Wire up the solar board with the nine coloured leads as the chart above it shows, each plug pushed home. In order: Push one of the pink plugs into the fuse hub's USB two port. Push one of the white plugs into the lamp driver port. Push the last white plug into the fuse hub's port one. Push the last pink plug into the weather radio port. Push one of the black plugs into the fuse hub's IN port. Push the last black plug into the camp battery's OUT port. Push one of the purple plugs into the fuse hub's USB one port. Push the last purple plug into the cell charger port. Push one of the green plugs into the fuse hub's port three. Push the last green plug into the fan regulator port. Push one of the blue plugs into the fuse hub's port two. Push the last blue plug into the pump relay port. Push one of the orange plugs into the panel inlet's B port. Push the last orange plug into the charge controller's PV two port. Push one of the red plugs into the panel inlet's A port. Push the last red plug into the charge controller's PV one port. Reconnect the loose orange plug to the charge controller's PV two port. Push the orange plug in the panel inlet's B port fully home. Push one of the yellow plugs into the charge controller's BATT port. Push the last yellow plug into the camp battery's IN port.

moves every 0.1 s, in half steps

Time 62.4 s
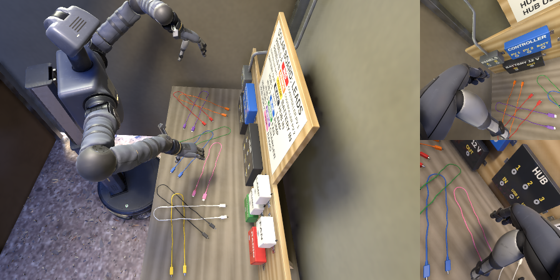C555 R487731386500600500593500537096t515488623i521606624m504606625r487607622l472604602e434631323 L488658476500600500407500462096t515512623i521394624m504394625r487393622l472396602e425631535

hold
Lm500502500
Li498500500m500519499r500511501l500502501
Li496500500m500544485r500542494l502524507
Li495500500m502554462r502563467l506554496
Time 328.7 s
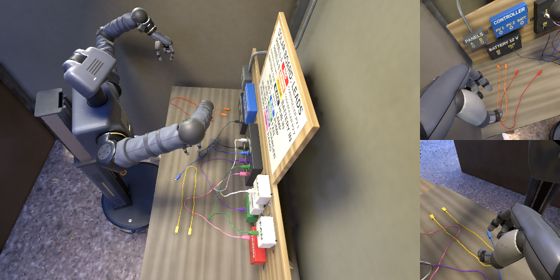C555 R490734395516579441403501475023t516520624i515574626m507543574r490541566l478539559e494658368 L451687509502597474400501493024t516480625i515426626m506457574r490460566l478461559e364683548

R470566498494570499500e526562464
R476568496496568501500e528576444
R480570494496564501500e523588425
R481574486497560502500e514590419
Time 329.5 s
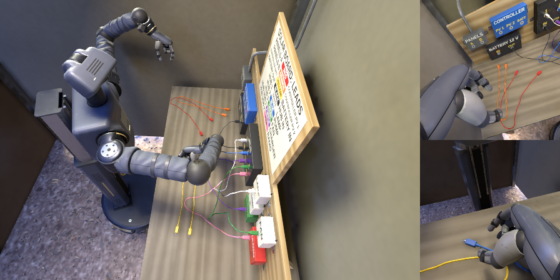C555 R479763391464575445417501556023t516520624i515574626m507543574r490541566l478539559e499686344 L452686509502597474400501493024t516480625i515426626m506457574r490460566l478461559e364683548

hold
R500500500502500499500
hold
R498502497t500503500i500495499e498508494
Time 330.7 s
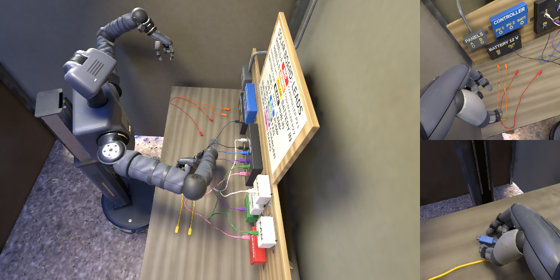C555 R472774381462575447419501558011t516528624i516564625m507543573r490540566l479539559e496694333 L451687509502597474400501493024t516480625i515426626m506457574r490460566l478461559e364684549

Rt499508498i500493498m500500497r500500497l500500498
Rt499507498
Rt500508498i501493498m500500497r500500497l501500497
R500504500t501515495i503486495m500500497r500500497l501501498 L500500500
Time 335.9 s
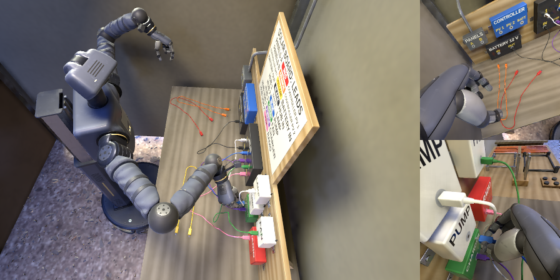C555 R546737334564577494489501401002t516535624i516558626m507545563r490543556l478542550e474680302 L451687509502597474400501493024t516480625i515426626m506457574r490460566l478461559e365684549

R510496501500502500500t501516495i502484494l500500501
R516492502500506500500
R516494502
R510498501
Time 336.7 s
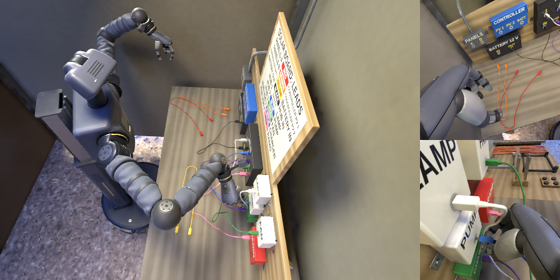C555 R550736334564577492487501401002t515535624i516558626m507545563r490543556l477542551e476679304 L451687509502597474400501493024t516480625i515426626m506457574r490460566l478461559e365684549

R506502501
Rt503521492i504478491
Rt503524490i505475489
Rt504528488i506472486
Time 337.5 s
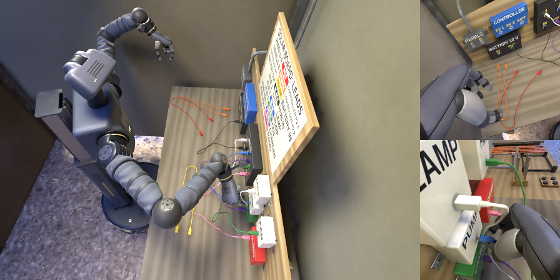C555 R550736334564577491486501401001t514536624i516558626m507545563r490543556l478542551e477679305 L451687509502597474400501493024t516480625i515426626m506457574r490460566l478461559e365684549

hold
hold
R506504501
R507504503500502500500
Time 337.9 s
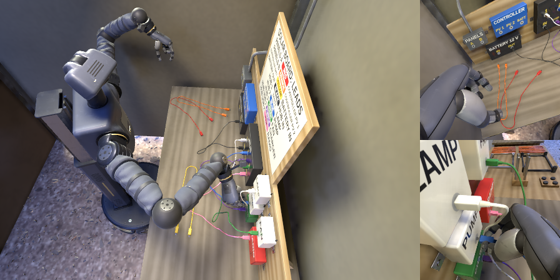C555 R550736334564577491486501401001t514536624i516558626m507545563r490543556l478542551e477679305 L451687509502597474400501493024t516480625i515426626m506457574r490460566l478461559e365684549

R507504503
R507504503500502500500
R508504502
R508504502500502500500
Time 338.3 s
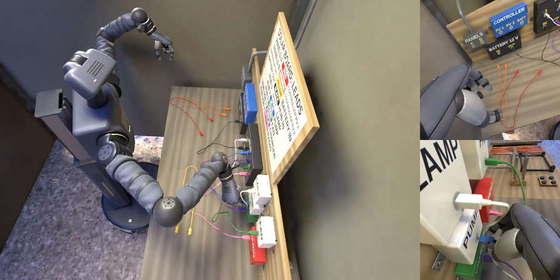C555 R550737335564577490484500401000t514536624i516558626m507545563r490543556l478542551e478679306 L451686509502597474400501493024t516480625i515426626m506457574r490460566l478461559e365684549

R509506503
R513506506500502500500
R513506506500504500500
R516506506502504499500
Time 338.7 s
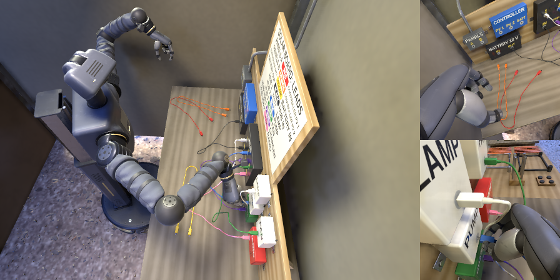C555 R551737335563577488482500402000t513537623i516559626m507545563r490543556l478542551e479679307 L451686509503597474400501493024t516480625i515426626m506457574r490460566l478461559e365684549

R519506507503504501500
R522506507501506502500
R522506507500504500500
R523504506500504500500t507532485i507463481
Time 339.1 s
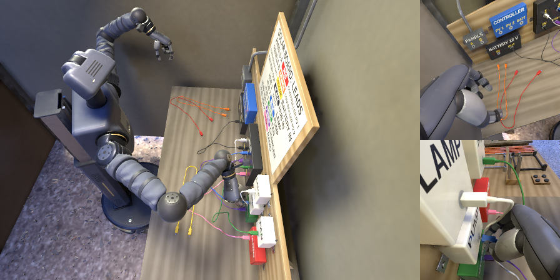C555 R551737335562577485476500403000t511539623i515560626m507545563r490543556l478542551e481678310 L450686509503597474400501493024t516480625i515426626m506457574r490460566l478461559e365684549

R523504506502502499500
R523504506
R522506505502500499500i508460479
R522506505
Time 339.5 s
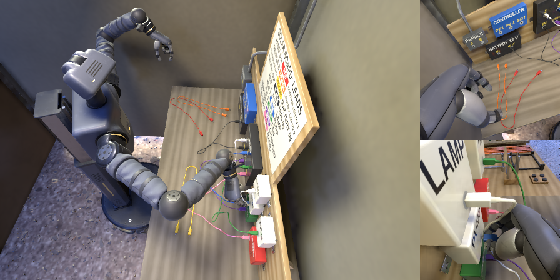C555 R552736336562577484474501404000t508542622i515563627m507545563r490543556l478542551e482678311 L450686509503597474400501493024t516480625i515426626m506457574r490460566l478461559e365684549

hold
hold
hold
hold
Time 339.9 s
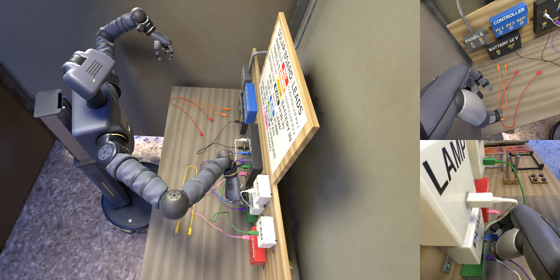C555 R553736336562577483473501404000t507543621i515563627m507545563r490543556l478542551e482678312 L450686509503597474400501493024t516480625i515426626m506457574r490460566l478461559e365684549

R517504508499512498500
R518500512499524498500
R516502513502520499500
hold
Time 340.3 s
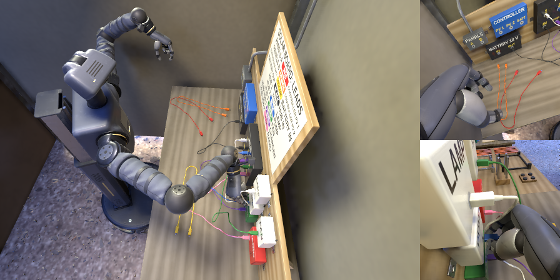C555 R553736336559577475461500408000t507544621i515564627m507545563r490543556l478542551e486678316 L451686509503597474400501493024t516480625i515426626m506457574r490460566l478461559e365684549

R514502503 L504500499
R515502505
R516504506 L506502501
R516504506
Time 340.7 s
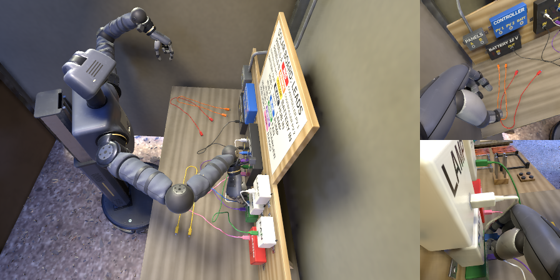C555 R553736336559577475460500408000t507544621i515564627m507545563r490543556l478542551e486678317 L451686509503597474400501493024t516480625i515426626m506457574r490460566l478461559e365684549

hold
hold
R513504506500498500500
R512504507500504500500
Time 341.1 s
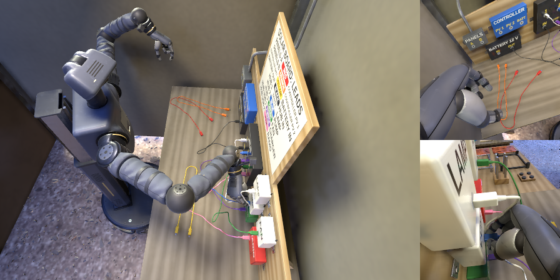C555 R554736336559577475460500408000t507544621i515564627m507545563r490543556l478542551e486678317 L451686509503597474400501493024t516480625i515426626m506457574r490460566l478461559e365684549

R513504508502510499500
R513502508502508499500 L504502502
R512500507
R513502508
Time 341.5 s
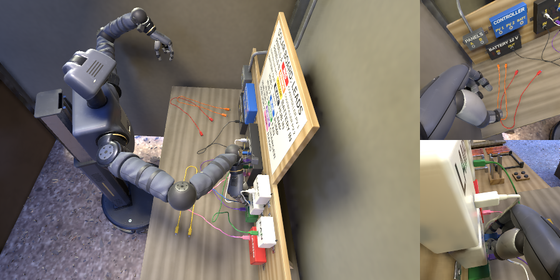C555 R554736336557577471455500411000t507545621i515564627m507545563r490543556l478542551e488678319 L451686509503597474400501493024t516480625i515426626m506457574r490460566l478461559e365684549

R513504508
R513506508
R513510506
R512508504
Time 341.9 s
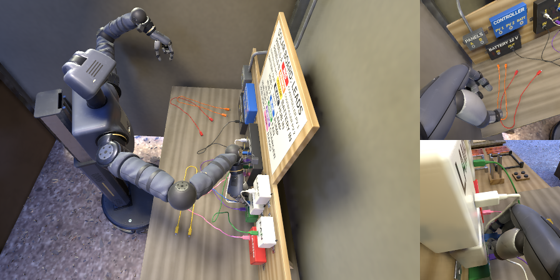C555 R554736336557577471455500411000t507545621i515565627m507545563r490543556l478542551e488678319 L451686509503597474400501493024t516480625i515426626m506457574r490460566l478461559e365684549

R514506503
R515506505
R516504506
hold
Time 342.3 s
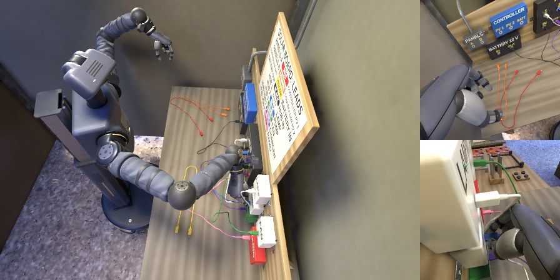C555 R555736336557577471455500411000t506546620i515565627m507545563r490543556l478542551e488678319 L451686509503597474400501493024t516480625i515426626m506457574r490460566l478461559e365684549

hold
hold
R510504505
R507504503
R502504503
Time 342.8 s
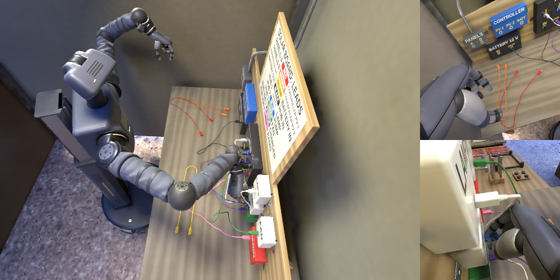C555 R554736336557577471455501411000t507546620i515565627m507545563r490543556l478542551e488678319 L451686509503597474400501493024t516480625i515426626m506457574r490460566l478461559e365684549

R498502501
hold
R501502502 L503500501
R501502502
hold
Ri507460481
Rt510514494i505468486m500500502r500499502l500499501
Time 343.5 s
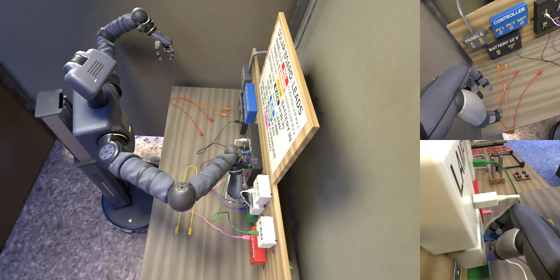C555 R554736336558577472455501411000t507545621i516564627m507545563r490543556l478542551e487678318 L451686509502597474400501493024t516480625i515426626m506457574r490460566l478461559e365684549

Rt508493501i501491495m500499506r500498505l501498505
Rt505478503i499508498m500497508r500496507l500499505
Rt506477503i499512499m500499508r500498507l501499507
Rt507476503i499513500
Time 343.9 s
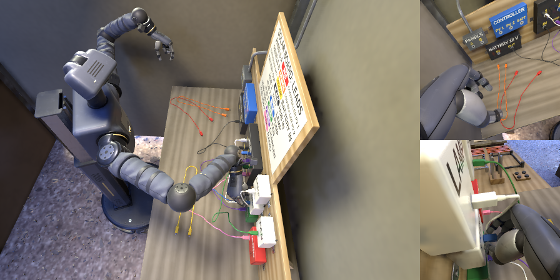C555 R554736336557577472455501410007t509534622i515570625m507543571r490540563l478540557e487678318 L451686509502597474400501493024t516480625i515426626m506457574r490460566l478461559e365684549

R505500504t509477502i500505500m500500502r500500502l501499503
Rt511478502m500500502r500500502
Rt512478502i500498500r500500501 L506504501500498500500
Rt513478502 L524522501496490501500
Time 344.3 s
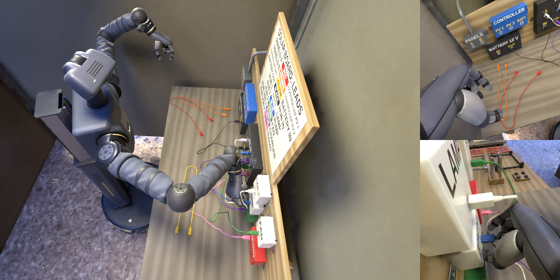C555 R553736336557577472455500410017t510527622i515575625m507543574r490540566l479539560e487678317 L451686509503597474400501493024t516480625i515426626m506457574r490460566l478461559e365684549

R510496505t514478502 L549542502493482500500
R501476509t515478502 L575564501487472499500
R485452514t516478502 L593580499484464498500
R462428530501496502500t517481501e484468487 L600590499483458496500
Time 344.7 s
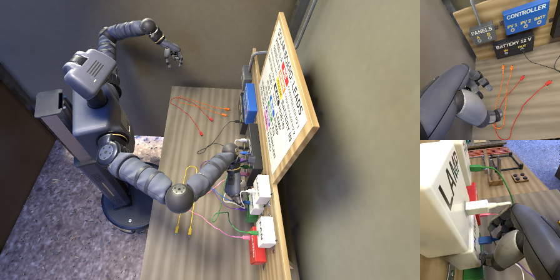C555 R550731337557577472456500410029t514514624i515574625m507543574r490540566l479539560e485676316 L465699509509594467404500474024t516480625i515426626m506457574r490460566l478461559e369684549

R445414540503488505500t514488500e479456485 L600592499484456494500
R436406537504470509500t498506501e460452468 L599592498485456491500
R435404528502450511500t490515501 L599590495485458488500
R442408521502438511500t490515500 L598588493485458488500
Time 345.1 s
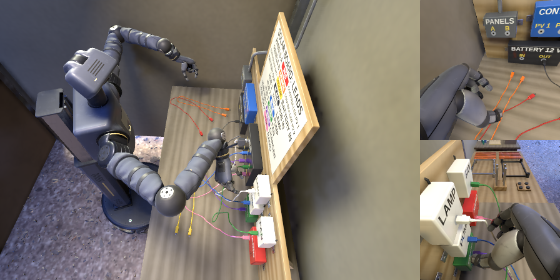C555 R540715345557580484472501404036t523507625i515574625m507543574r490540566l479539560e477668309 L485716509522590462414499448024t516480625i515426626m506457574r490460566l478461559e383681550

R450418518500434512500 L598590493487456487500e595498493
R454428518500432512500 L601592494487456487500e607510485
R458432520498432511500t499502500 L601590494489456486500
R459438522497432509500 L599592495490454485500
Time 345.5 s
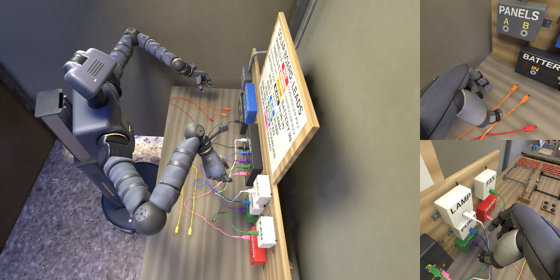C555 R529698350552585512520501402025t516519625i515574625m507543574r490540566l479539560e464670297 L507735507541583463434499425024t516480625i515426626m506457574r490460566l478461559e405684547

R459446522497432509500 L594592494492454484500
R462454522494432509500 L583592491493454485500
R465458523493432507500 L570588490496454491500
R466466525493432507500 L549574492498458494500
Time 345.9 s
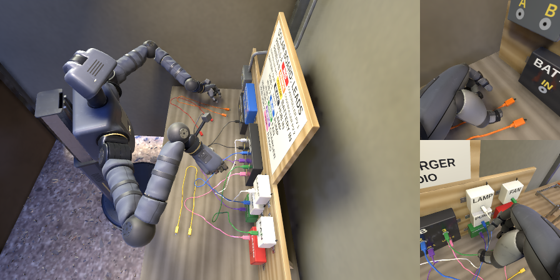C555 R519686356533589532570500428024t515520625i515574625m507543574r490540566l479539560e457675291 L528756506560577477465499406024t516480625i515426626m506457574r490460566l478461559e427697538

R466472525493432507500 L531554492499468496500e557534456
R466478525490434507500e482514488 L514530496501482497500
R465484527491434504500e485508491
R466492529489432502500
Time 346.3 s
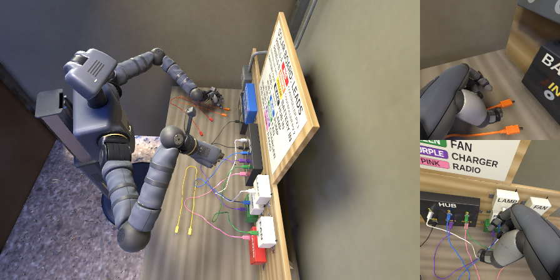C555 R511681362511592537595500470024t515520625i515574625m507543574r490540566l479539560e453678288 L532764505564575486479499402024t516480625i515426626m506457574r490460566l478461559e435701531

R468500528489432502500
R471506529491432501500
R473512527490432499500
R473518527491434497500
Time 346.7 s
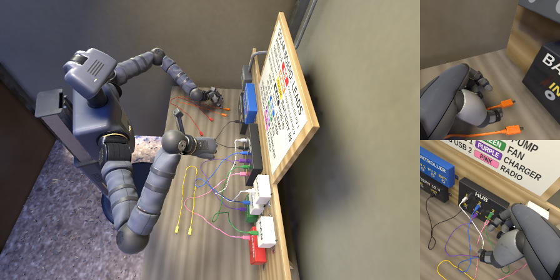C555 R504682368493595531598501520024t515520625i515574625m507543574r490540566l479539560e453681287 L532764505564575486479499402024t516480625i515426626m506457574r490460566l478461559e435701531

R473520527492440495500
R478518521493452497500
R485512514496466498500
R493506507500482500500
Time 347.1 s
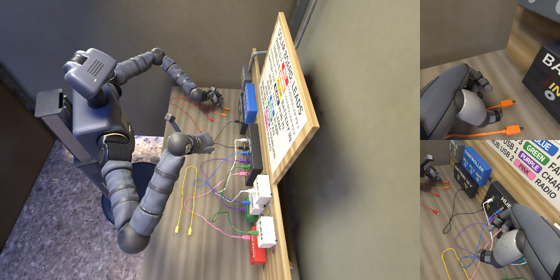C555 R499686372486597522584500554024t515520625i515574625m507543574r490540566l479539560e453682288 L532764505564575486479499402024t516480625i515426626m506457574r490460566l478461559e435701531

hold
R499500498500500500500
hold
hold
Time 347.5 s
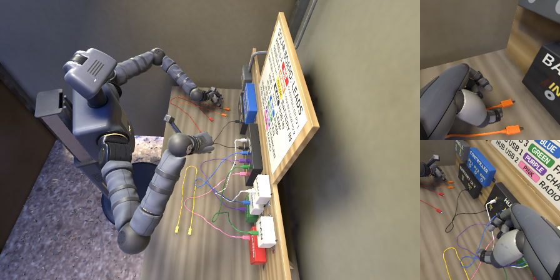C555 R498686372486597522583500556024t515520625i515574625m507543574r490540566l479539560e453682287 L532764505564575486479499402024t516480625i515426626m506457574r490460566l478461559e435701531

hold
hold
L498498501
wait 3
L518512498t499494500i499506500
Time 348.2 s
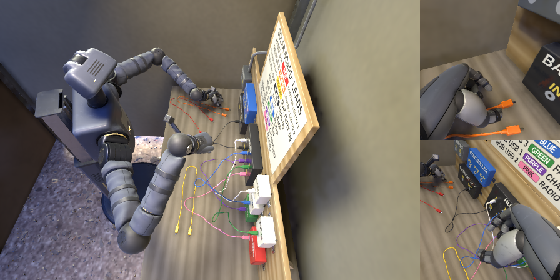C555 R498686372486597522583500556024t515520625i515574625m507543574r490540566l479539560e453682287 L532764506564575486479499402024t516480625i515426626m506457574r490460566l478461559e435701531

L536526493501498502500
L543536489t500494500i500506500
L540536488t500495499i501505499
L527534494t501490498i502510498m500500498r500500498l501500498
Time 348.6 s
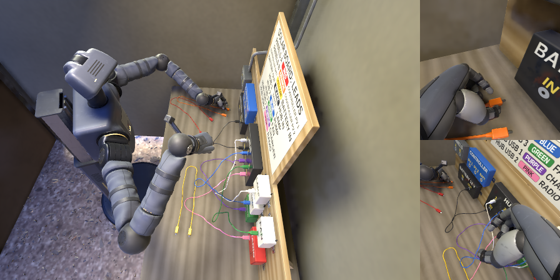C555 R499686372486597522583500556024t515520625i515574625m507543574r490540566l479539560e453682287 L541771503564576486480499402012t515472624i515434625m507457574r490460566l479461559e441705525

L512528497t500500499i500501500m500500501r500500501l501500500
L504518499m500500501r500500501l500500501
Lt499504501l500500501
Lt499503501i499496501
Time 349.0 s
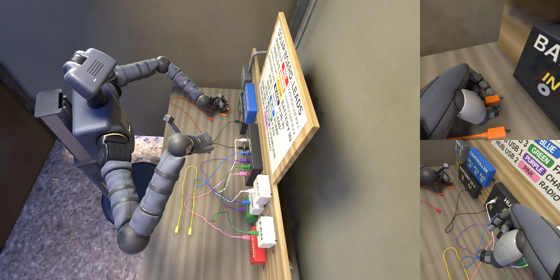C555 R498686372486597522583500556024t515520625i515574625m507543574r490540566l479539560e453682287 L542773503564576487480499402009t516471624i516436625m507457574r490460566l479461560e443708522

Lt499503501i499496501
Lt499498501i500501501
Lt499497501i500503501
R501500502 L498508501t499495500i500504500
L500510500t499493500i500507500
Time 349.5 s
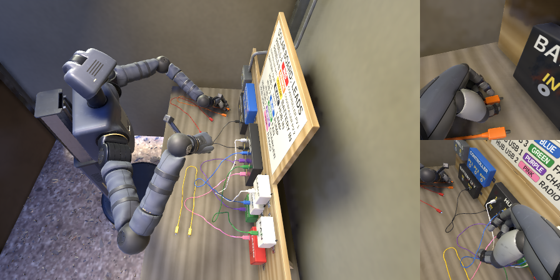C555 R498686372486597522583500556024t515520625i515574625m507543574r490540566l479539560e453682287 L542773503564575487480500402006t516468625i516438626m507457574r490460566l479461560e443708523

Lt499493499i501507499
Lt499496500i501507500
Lt500488496i502513495m500500499r500500499l500500499
Lt501476490i504524489m500500497r500500497l500500497
